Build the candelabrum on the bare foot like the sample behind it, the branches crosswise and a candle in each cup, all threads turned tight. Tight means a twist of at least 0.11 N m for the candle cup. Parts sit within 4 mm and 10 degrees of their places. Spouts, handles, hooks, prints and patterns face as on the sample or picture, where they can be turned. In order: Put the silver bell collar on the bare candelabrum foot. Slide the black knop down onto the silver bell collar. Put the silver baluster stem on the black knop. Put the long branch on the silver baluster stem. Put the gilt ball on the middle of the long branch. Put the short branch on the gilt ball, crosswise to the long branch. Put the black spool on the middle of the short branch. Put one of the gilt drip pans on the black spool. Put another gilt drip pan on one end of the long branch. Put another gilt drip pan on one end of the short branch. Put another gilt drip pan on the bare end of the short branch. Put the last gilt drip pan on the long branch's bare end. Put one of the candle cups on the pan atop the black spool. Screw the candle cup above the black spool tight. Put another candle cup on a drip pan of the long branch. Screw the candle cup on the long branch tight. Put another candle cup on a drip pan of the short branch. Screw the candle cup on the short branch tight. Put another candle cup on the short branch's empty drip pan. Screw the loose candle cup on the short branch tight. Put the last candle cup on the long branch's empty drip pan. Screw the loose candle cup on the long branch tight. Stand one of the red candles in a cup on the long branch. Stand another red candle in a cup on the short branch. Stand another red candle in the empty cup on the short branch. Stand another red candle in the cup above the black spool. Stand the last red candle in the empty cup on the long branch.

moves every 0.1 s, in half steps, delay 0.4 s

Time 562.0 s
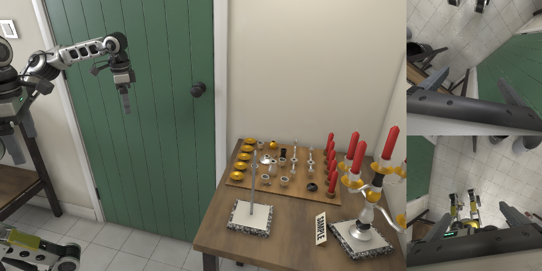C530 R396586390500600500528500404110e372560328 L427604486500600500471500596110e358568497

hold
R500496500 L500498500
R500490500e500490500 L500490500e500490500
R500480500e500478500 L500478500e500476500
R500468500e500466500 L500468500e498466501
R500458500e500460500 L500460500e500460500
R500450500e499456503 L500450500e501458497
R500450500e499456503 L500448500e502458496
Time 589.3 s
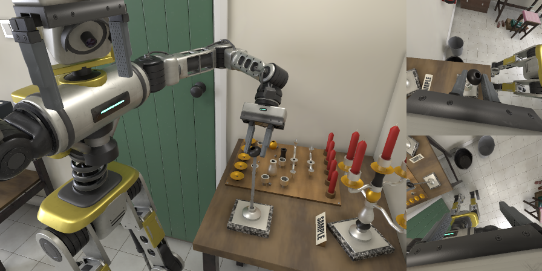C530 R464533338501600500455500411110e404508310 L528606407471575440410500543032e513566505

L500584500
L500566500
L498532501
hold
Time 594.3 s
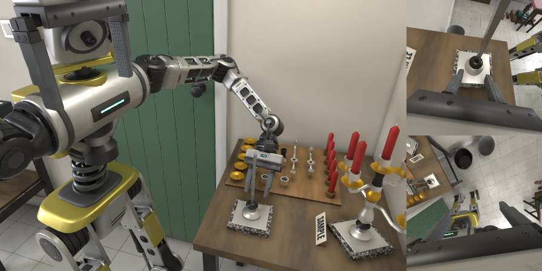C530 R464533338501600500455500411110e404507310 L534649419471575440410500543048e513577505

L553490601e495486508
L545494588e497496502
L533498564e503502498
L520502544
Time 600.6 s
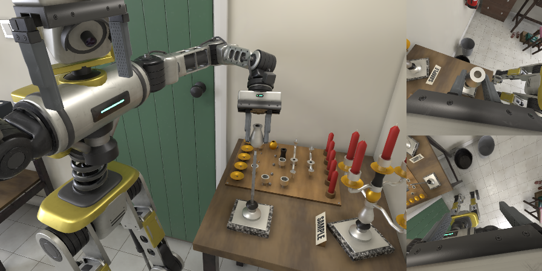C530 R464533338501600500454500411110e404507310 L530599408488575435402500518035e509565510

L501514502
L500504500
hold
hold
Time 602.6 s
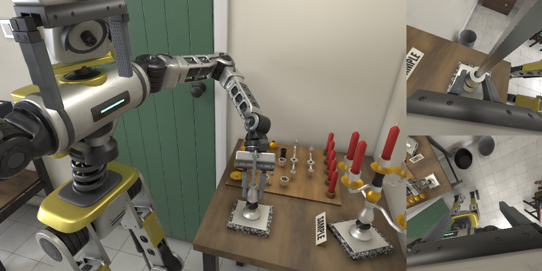C530 R464533338501600500455500411110e404507310 L529644407488574434402500518035e512576506

hold
L501486513
L506470529501498502500
L513454544503486501500
L522450555502472499500
L537462564503450501500
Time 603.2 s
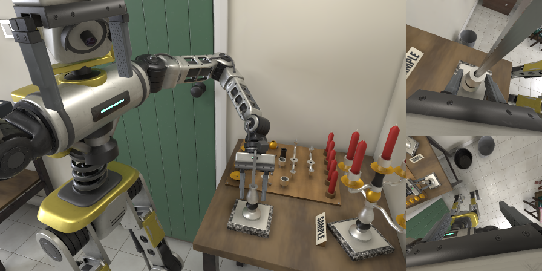C530 R464533338501600500454500411110e404507310 L529645408488574434402500519049e512577506

L554478568503432501500
L561492568503424501500
L562502565504424502500
L559508562504424502500
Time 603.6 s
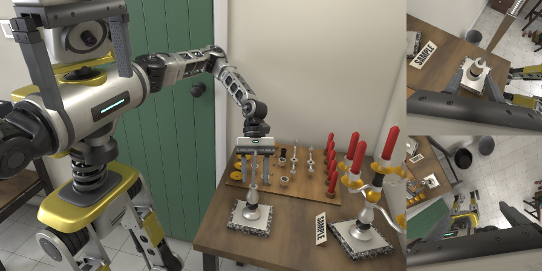C530 R464533338501600500454500411110e404507310 L533635418498575434400500503049e505572513

L558512560504424502500
L557516559502422503500
L557518559502420503497
L556520560502420503500
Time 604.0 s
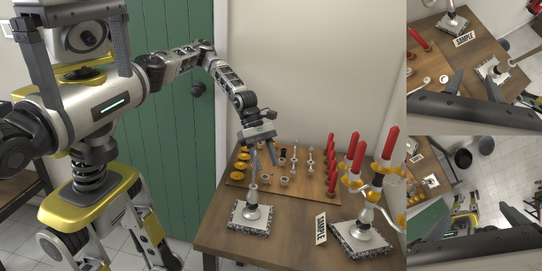C530 R464533338501600500454500411110e404507310 L546634432531577445413500451049e494567521

L554522561502422503500
L549524561500422504500
L548526559500420504496
L547526560500420504500e545518463
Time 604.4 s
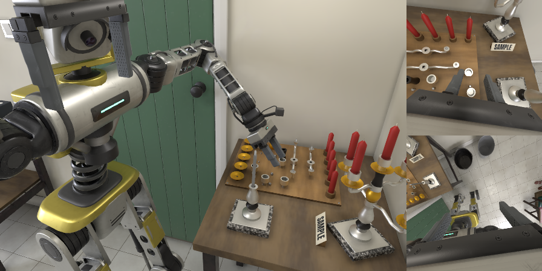C530 R464533338501600500454500411110e404507310 L558638445554579472454500411046e495568520

L545530562499422506500e544512461
L544530564498424504500
L540532565498426504500
L529528555499440503500
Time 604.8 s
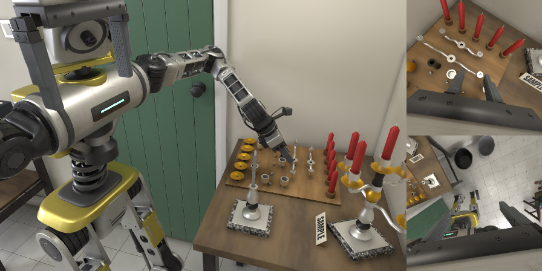C530 R464533338501600500455500411110e404507310 L569643458558581506510500401042e503572515

L521522541499456503500
L512516530499472503500
L507512519500482500500
L504506510
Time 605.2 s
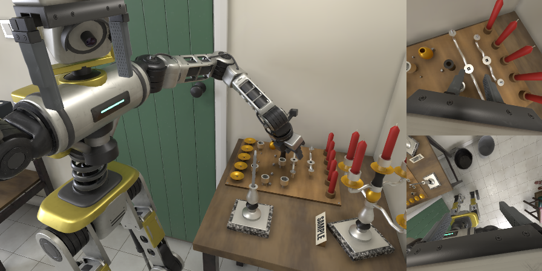C530 R464533338501600500455500411110e404507310 L578650472544583534561499421042e511575506

hold
L500498500500500500500
hold
L500500500
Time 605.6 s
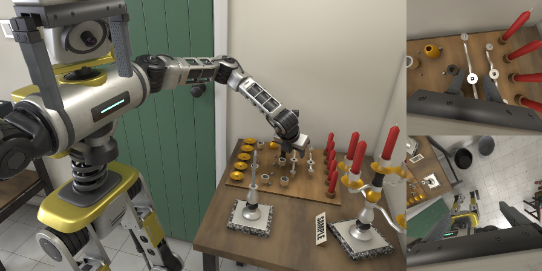C530 R464533338501600500455500411110e404507310 L580653477536584542576500435042e515578502

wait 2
L500512500
L502524499
L501530497
L499530498
L498524501
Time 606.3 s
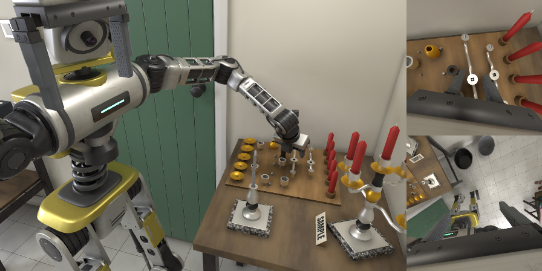C530 R464533338501600500455500411110e404507310 L580653478536584542576500435042e514578502

L500518500
hold
L500502500
hold
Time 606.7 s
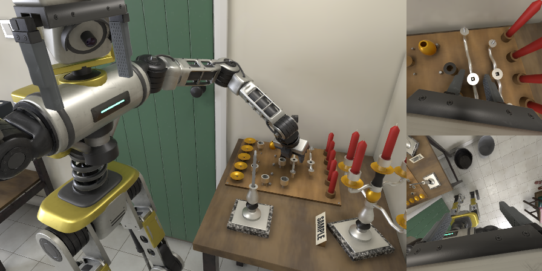C530 R464533338501600500455500411110e404507310 L580659477536584542576500435042e515580500

L500500500500500500478
hold
hold
L500500500
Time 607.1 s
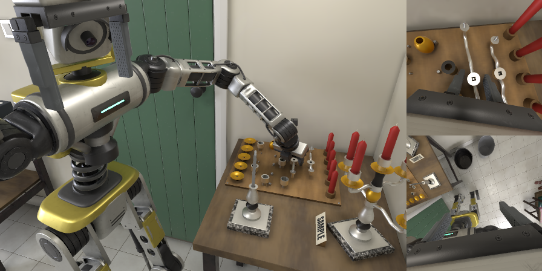C530 R464533338501600500454500411110e404507310 L580661477536584542576500435042e516581500

L500500500500500500494
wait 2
L500480500
L501458497500504500500
L498438485500526500500
L491430470500548500500
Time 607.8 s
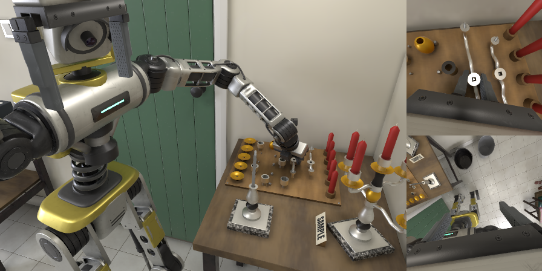C530 R464533338501600500454500411110e404507310 L580661477536584542576500435026e516581500

L486428455500566500500
L481434443500576500500
L477440436500580500500
L475444436500580500500
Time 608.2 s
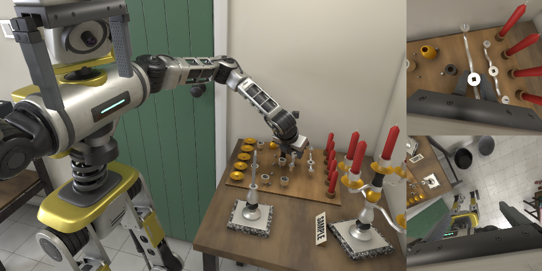C530 R464533338501600500454500411110e404507310 L580652475541584537567500425026e514578503

L473450437500582500500
L470452436500582500500
L470454436500580500500
L468454437500580500500
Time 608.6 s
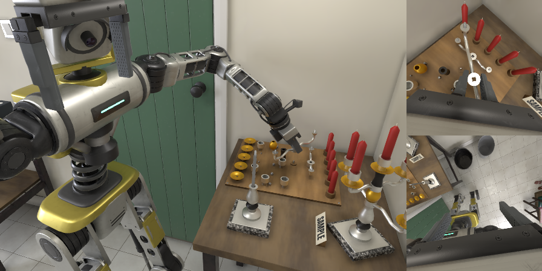C530 R464533338500600500454500411110e404507310 L576638463554584509516500401026e506572512

L468456440500582500500
L465456439500582500500
L463458440500582500500
L461460440500582500500
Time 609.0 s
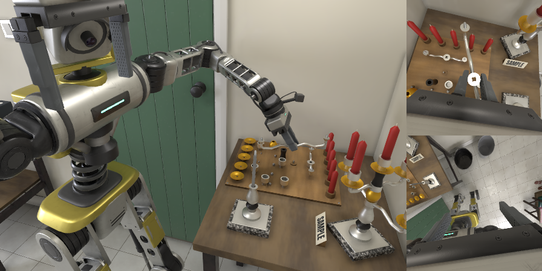C530 R464533338501600500454500411110e404507310 L569628449550584477458500409026e499568518

L459460441500582500500e533498477
L457458442500582500500e540496470
L454458441499582498500e547498462
L453458442499582498500e553496453
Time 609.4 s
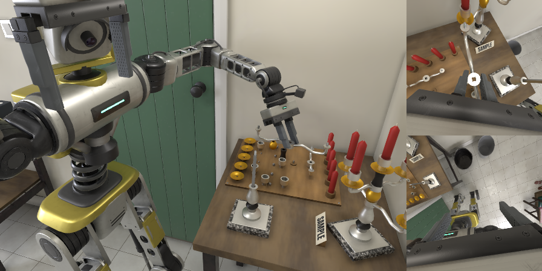C530 R464533338501600500455500411110e404507310 L561618436527584453414500450026e499567518

L453456442500580500500e556494442
L454454444500576500500e554496436
L461464451500562500500
L471472464500544500500
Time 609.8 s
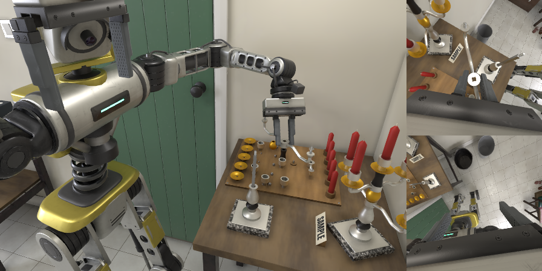C530 R464533338501600500454500411110e404507310 L551609422492584446401500516026e510567508

L481480477500528500500
L487486487500518500500
L493494493
L498498497498502501500
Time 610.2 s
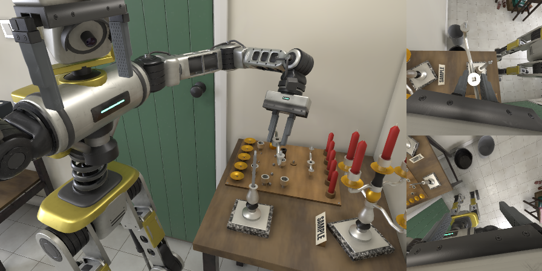C530 R464533338501600500455500411110e404507310 L543601413469584455417500556026e519566498

hold
L501500502500500500500
hold
hold
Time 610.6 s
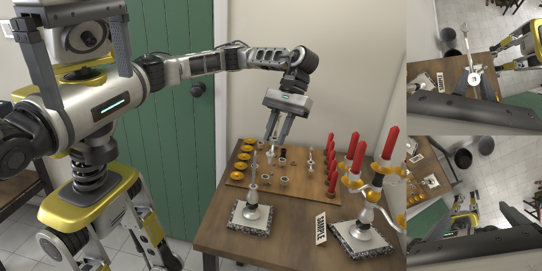C530 R464533338501600500455500411110e404507310 L540599410464584459424500565026e522565493

L500498500
hold
L497498499
L486500497
L472502493
L457504491
L452506490
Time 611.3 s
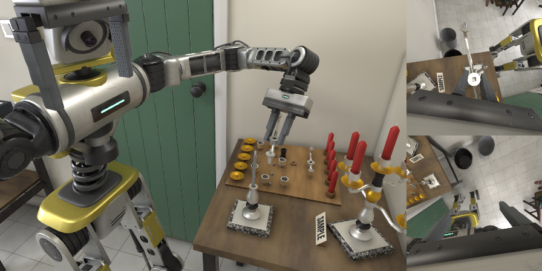C530 R464533338501600500454500411110e404507310 L540599410464584458424500565026e522565493

L459508490
L471510495
L485516498
L494522499
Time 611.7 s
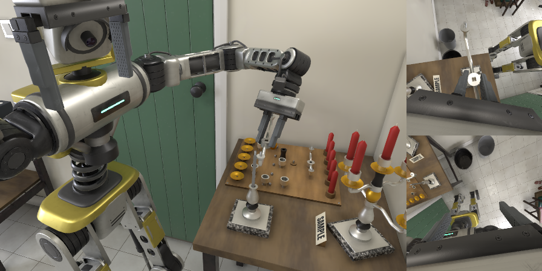C530 R464533338501600500454500411110e404507310 L534600409464584458424500565026e521566495

L500524500
L500522500
L500512500
L500504500
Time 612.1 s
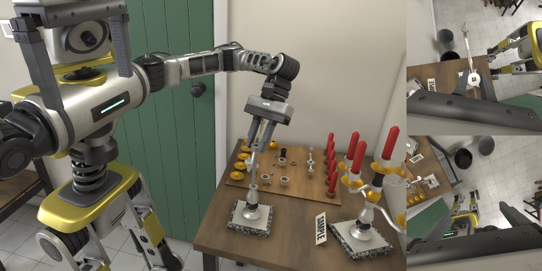C530 R464533338501600500454500411110e404507310 L528603407464584458424500565026e520567496

hold
hold
L500516500
L500534500
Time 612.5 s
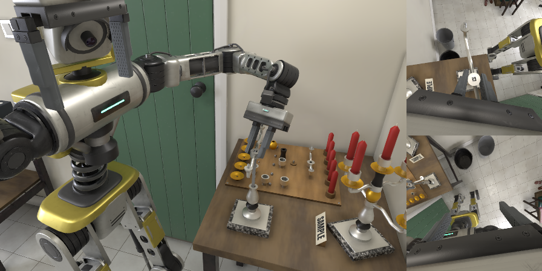C530 R464533338501600500455500411110e404507310 L528607407464584458424500565026e520568496

L500556500
L500568500e498514501
L502576499
L502568499
L500552500
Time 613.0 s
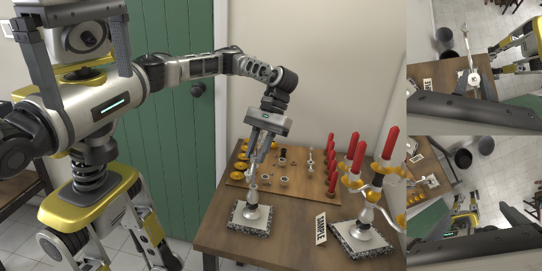C530 R464533338501600500455500411110e404507310 L528612407464584458424500565026e520569496

L500536500
L500524500
L500518500500500500513
hold
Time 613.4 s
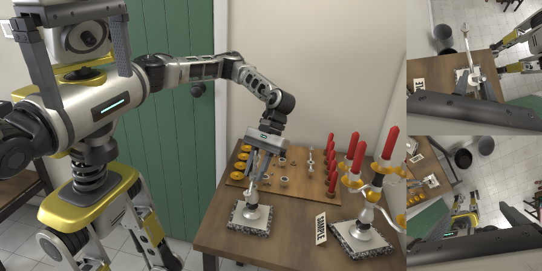C530 R464533338501600500455500411110e404507310 L528627407464584458424500565026e519573496

hold
L500500500
hold
hold
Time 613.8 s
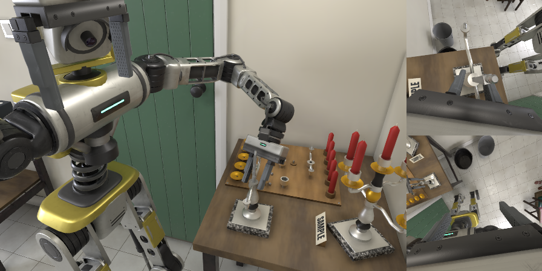C530 R464533338501600500454500411110e404507310 L528632407464584458424500565039e519575496

L508482509
L517462520500498500500
L528442534502492499500
L536434546502482499500
L542440568502464499500
L549458587503448498503
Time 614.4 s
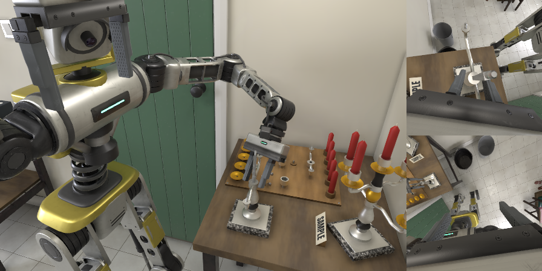C530 R464533338501600500454500411110e404507310 L530630409464584458424500565039e519575496

L551480602505436497500
L550502612506430499500
L546520617507424500500
L545532618507422500504
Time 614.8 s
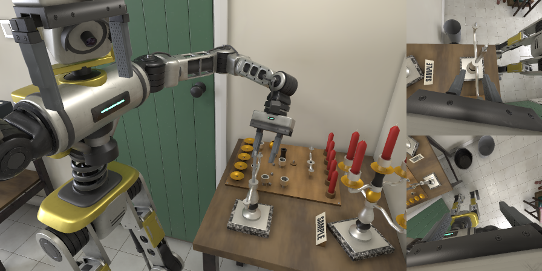C530 R464533338501600500454500411110e404507310 L538617421474584453413500549039e514570504

L544544616507422500500
L540550614507420500500
L537556613507420503500e453492519
L536560612505422504500e469500514
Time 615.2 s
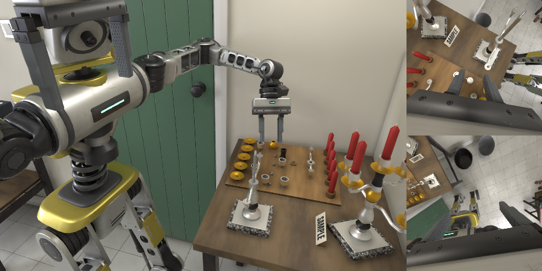C530 R464533338501600500454500411110e404507310 L548618445501587450400500497046e497566519

L536564612505422504500
L532564609505426504500
L527568605506432506500
L525564595503438505500
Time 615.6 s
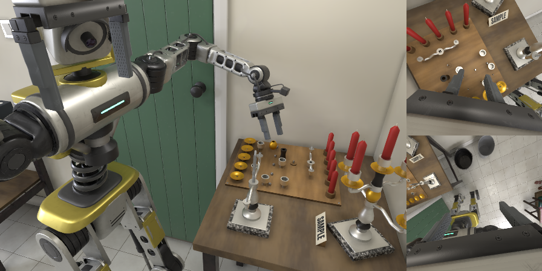C530 R464533338501600500454500411110e404508310 L557630470526589463419499442046e484563526

L520552575502454503500
L515536554501468502500
L509522534501480502500
L507514519501490502500
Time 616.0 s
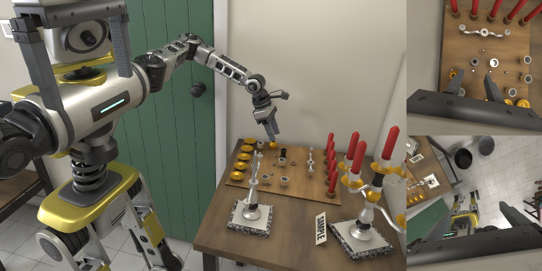C530 R464533338501600500454500411110e404507310 L564644493537591483460500409046e482563526

hold
L501502502500498500500
hold
hold
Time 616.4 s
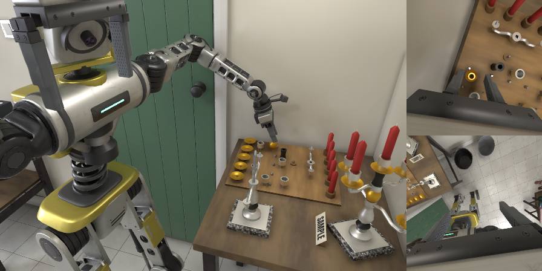C530 R464533338501600500454500411110e404507310 L567651503538592492480500402046e485564525

hold
L500514500
L499530498
L499538498
L500536500
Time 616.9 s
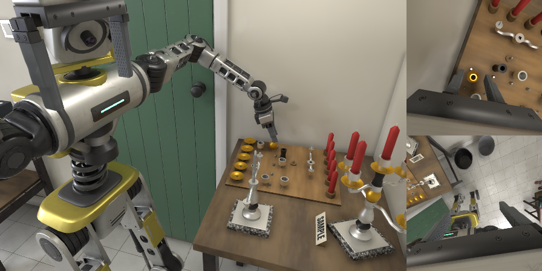C530 R464533338501600500454500411110e404507310 L567651504538592492482500402046e486564525

L500530500
L498522501
L500510500
hold
